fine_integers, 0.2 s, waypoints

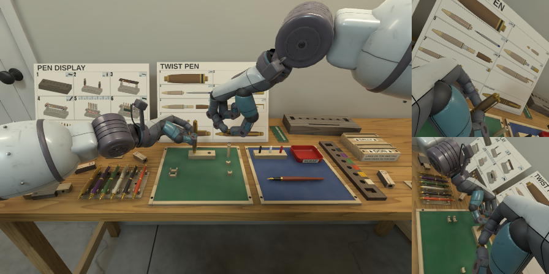R 690 -56 167, 1 0 -100, 65 76 0, 0, tips 24 44 133, 28 70 135, 9 56 79. L 808 31 83, 8 -90 -42, -99 -13 9, 0, tips 24 -43 133, 27 -71 136, 9 -55 79. Base. Head 0 32. Camera 267 0 421, 85 0 -53, 0 -100 0
68957,-5610,16718,10768,29419,30,0,2364,4382,13303,2753,6979,13532,888,5586,7898,80776,3068,8347,16617,-13646,9632,0,2382,-4321,13255,2694,-7115,13585,878,-5550,7875,0,0,0,35,5643

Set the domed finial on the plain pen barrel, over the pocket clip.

74056,-1853,16418,6966,30523,350,0,2432,4764,13176,2781,6634,13373,891,5506,7950,80823,3151,8258,16635,-13617,9587,0,2840,-6359,12191,3192,-4940,12162,875,-5568,7941,-2,12,-1,31,5654
